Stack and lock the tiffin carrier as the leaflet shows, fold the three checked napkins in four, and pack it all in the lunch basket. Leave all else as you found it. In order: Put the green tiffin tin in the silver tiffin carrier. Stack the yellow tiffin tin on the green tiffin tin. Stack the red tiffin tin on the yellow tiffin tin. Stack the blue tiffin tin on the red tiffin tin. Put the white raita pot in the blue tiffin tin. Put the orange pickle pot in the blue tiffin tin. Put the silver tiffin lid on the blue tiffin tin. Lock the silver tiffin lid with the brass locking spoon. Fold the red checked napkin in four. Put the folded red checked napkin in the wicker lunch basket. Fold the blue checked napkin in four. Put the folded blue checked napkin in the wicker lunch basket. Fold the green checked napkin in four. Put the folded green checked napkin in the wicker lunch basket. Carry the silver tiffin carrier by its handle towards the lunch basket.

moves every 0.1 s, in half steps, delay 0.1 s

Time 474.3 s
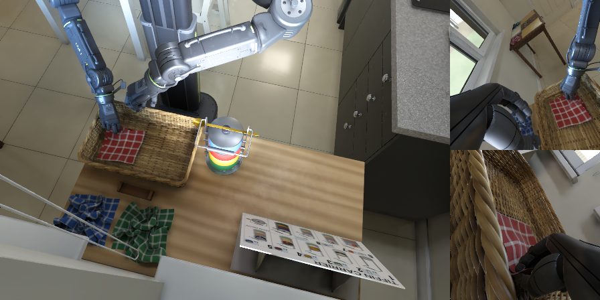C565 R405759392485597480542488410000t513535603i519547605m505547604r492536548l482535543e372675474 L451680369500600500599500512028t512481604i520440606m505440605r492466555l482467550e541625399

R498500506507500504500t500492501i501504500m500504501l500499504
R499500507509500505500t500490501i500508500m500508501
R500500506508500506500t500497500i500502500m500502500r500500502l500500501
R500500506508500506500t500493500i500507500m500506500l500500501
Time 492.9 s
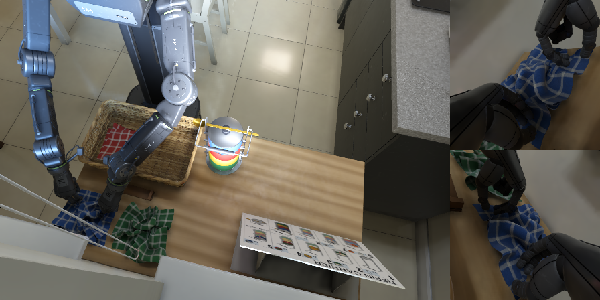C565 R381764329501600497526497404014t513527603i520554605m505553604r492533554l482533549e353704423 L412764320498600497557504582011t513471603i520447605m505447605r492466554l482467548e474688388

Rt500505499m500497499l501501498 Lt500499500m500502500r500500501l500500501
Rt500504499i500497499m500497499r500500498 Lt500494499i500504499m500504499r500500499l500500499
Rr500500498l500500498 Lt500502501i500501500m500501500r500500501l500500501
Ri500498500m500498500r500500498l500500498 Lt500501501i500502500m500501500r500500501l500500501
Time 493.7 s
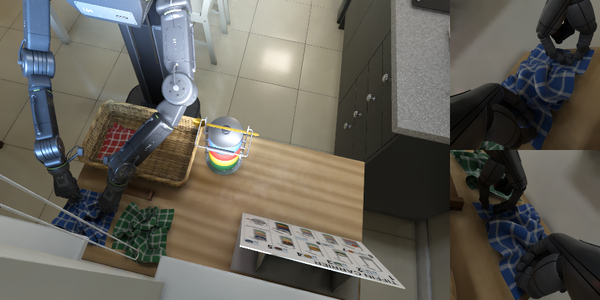C565 R381764329501600497526496404000t514536602i519548604m505548603r492533549l482534544e353704423 L412764320498600497557504582007t513470604i520450605m505450605r492466556l482467550e474688388

Ri500498500m500498500r500501499 Lt499500500i500499500m500499500r500500499l501500500
Rt499496502i501499501m500499502r500500507l500498507 Lt500496499i500501500m500501500l500500499
Rt499497502i501499501m500499502 Lt500502501i500500501m500500501r500500501l500500501
Rt499498502i500498501m500498501 Lt500499501i500503501m500504501
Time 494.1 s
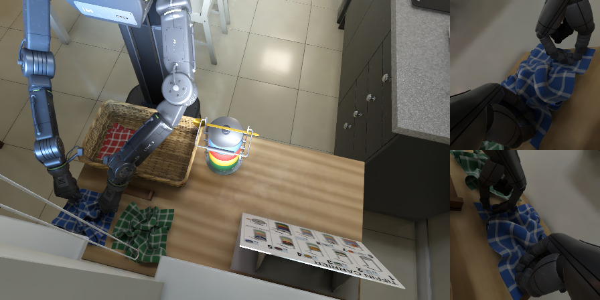C565 R381764329501600497526496404000t513535603i520546605m505546604r492534552l482533547e353704423 L412764320498600497557504582004t513467603i520450605m505450605r492466555l482467550e474688388

Rt499501501i500496500m500497501 Lt500499501i500504500
Rt499502501i500495500m500496501 Lt500498501i500506500m500505500
Rt500503500i500495499m500496500 Lt500496500i500506499m500506499
Rt500505500i500495499m500495500 Lt500495500i500506499m500506499
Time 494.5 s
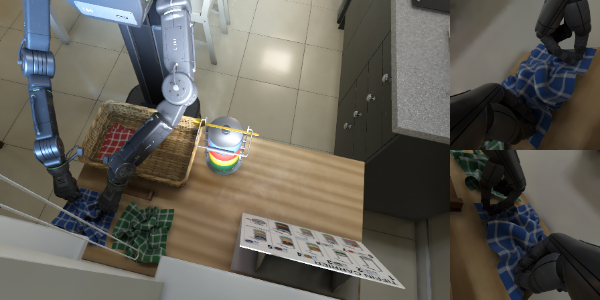C565 R381763329501600496526496404000t513535605i520543606m505542605r492534555l482532550e353703423 L412763320498600496557504582000t513466605i520455606m505455606r492466556l482467551e474688388

Rt500506500 Lt500495500i500506499m500505500
Rt500506498i498497499m500498499 Lt500494500m500505500l500500499
Rt501512496i497494498m500495497r500500498l501501498 Lt500493498i499503499m500503499
Rt501515495i497492497m499493497 Lt501486496i498505498m499506497r500500498l500500498
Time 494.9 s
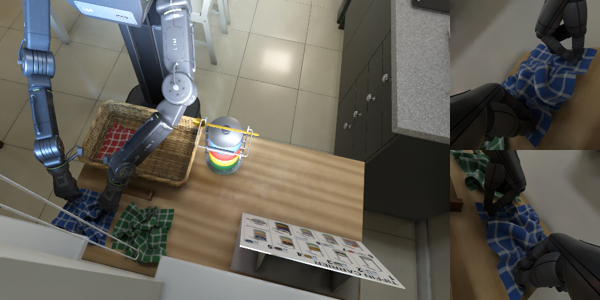C565 R381763329501600496526496404000t513536605i521542605m505540605r492534555l482532550e353703423 L412763320498600496557504582000t512465606i521460605m505459606r492466555l482467550e474688388

Rr500500497 Lt501483494i497506497m499507496l501500498
Rl500500498 Lr500500497
Rr500500498 Ll501499498
Rr500500498l500500498 Lt501485495r500500498
Rr500500498l500500498 Lr500500498l500500498
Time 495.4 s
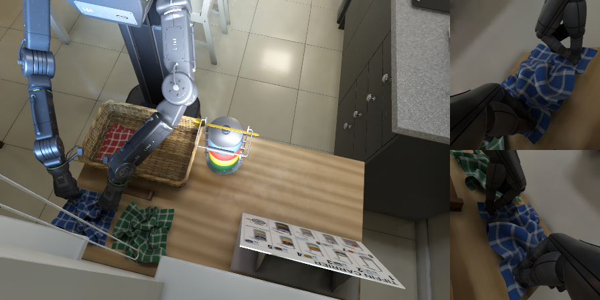C565 R381763329501600497526496404000t513538605i521540605m504537605r492534552l482533547e353703423 L412763320498600497557504582000t513463605i520460605m505461605r492466553l483467548e474688388

Rr500500498 Lr500500498l500500498
Rr500500498l500501498 Lr500500498
Rr500500498 Lr500500498l500500498
Rr500501498l500501498 Lr500500498
Lr500499498l500499498
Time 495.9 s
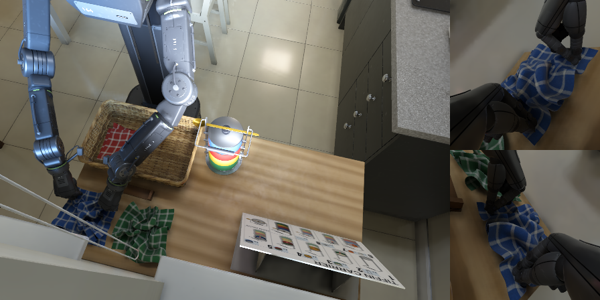C565 R381763329501600497526496404000t513538605i521540605m504537605r492534548l482534544e353703423 L412764320498600496557504582000t513463605i520460605m505461605r492467549l482467544e474688388

R499498504l500501499 L502496501
R499494504r499501499 L502492501
R499490504 L500486503r499499499
R502486504 L499484504l500499500
Rr500501500
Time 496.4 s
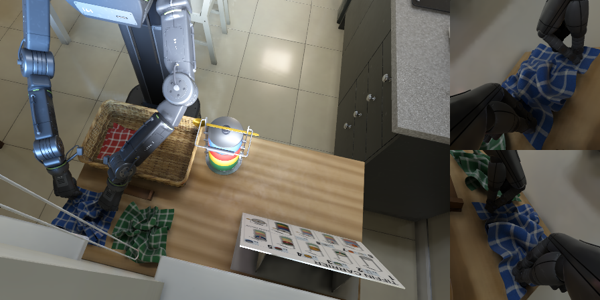C565 R380763329501600497526497404000t513538605i521540605m504537605r491535547l482535543e352704423 L412763320498600497557504582000t513463605i520460605m505461605r492465548l482465543e475687388

L500492503r500499499
Lt500498499i500499500m500497500r500499501l500501501
Rt500501499i499499499m501503500 Lt500500499r500501504l501502503
Rt500499499i499501500m501505500r500499503l501499503 Lm500498500r500501505l501502504
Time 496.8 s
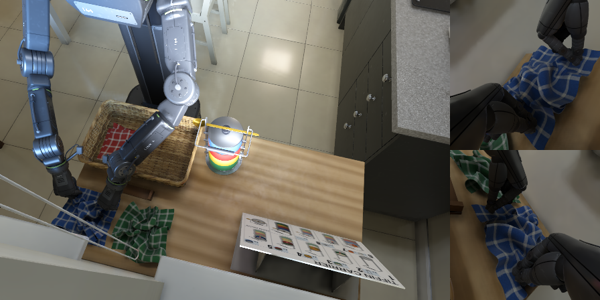C565 R381762329501600497526496404000t513538605i521540605m504537605r491536547l482535543e352704423 L412761320498600497557504582000t513464606i520460605m505460605r491464547l482465543e475687388

Rm501504500r500498505l501498504 Lt500498499r500501505l501501504
Rr500498506l501498505 Lt500497499r500501504l500500503
Rt500504499i499500500m501500500 Lt500496499m500501500l500500502
R499496504t500505499i499499500 L499498504
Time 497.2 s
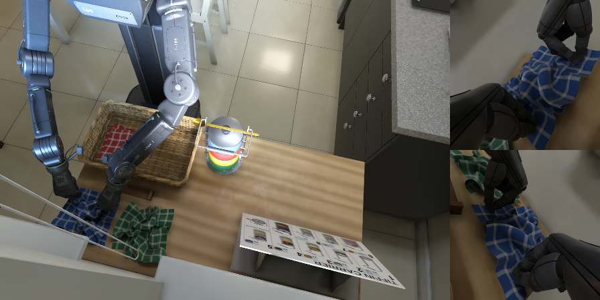C565 R381762329501600497526496404000t513535605i520541605m505540604r492534552l482533547e352704423 L412761320498600497557504582000t512465605i520460605m505459605r492466553l482467548e475687388

Lt500497499
Rt500503499i500499499 Lt500498499i501498500m500499500l500500501
Rt499502499i500499500m499501501r500500501l500500501 Lr500500501
Rt499502499 Lt500497499m500500499
